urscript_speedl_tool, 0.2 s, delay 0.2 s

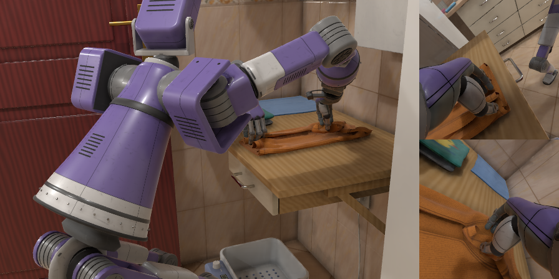R 375 452 1408, 15 98 12, -4 -12 99, 29, tips 15 25 125, 21 69 125, 4 69 125, -12 69 122. L 107 461 1323, -2 100 4, -35 -5 93, 30, tips 15 -25 124, 21 -69 125, 4 -69 125, -13 -70 122. Base. Camera 1268, -2 33 94, 100 5 0

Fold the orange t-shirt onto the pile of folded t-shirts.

speedl(in_tool([-0.007, -0.035, -0.002, 0.26, -0.06, -0.04]), a=5) # right
rq_move(160) # right
set_thumb([0.000, -0.005, -0.005]) # right
set_index([-0.005, -0.001, 0.000]) # right
set_middle([0.000, -0.001, -0.004]) # right
set_ring([0.000, -0.001, -0.005]) # right
speedl(in_tool([-0.003, -0.032, -0.002, 0.25, -0.02, 0.00]), a=5) # left
rq_move(159) # left
set_thumb([0.004, 0.002, 0.001]) # left
set_index([-0.005, -0.003, 0.000]) # left
set_middle([-0.001, -0.007, 0.000]) # left
set_ring([0.000, -0.003, -0.005]) # left
set_base([0.000, 0.000, 0.00])
